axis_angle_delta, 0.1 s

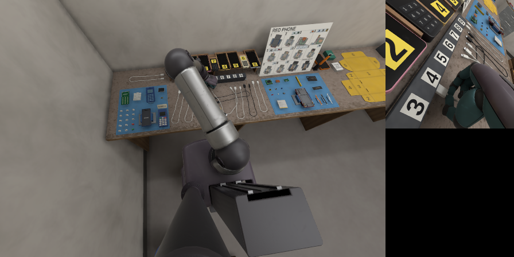R 605 -63 17, -1 0 -100, -1 -100 0, 0, tips 18 39 107, 19 51 108, 7 44 66, -10 40 58, -21 39 53. Base. Camera -3 148 794, 36 -5 -93, -13 -99 0

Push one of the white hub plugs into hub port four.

position: 1.1 0.1 0.2; rotation: 0.27 -0.88 0.38 0.3; thumb: 0.2 1.2 -0.7; index: 0.3 -1.2 -0.8; middle: 0.0 0.0 -0.2; ring: 0.0 0.1 -0.1; little: 0.0 0.0 -0.1
base: 0.0 0.0 0.0
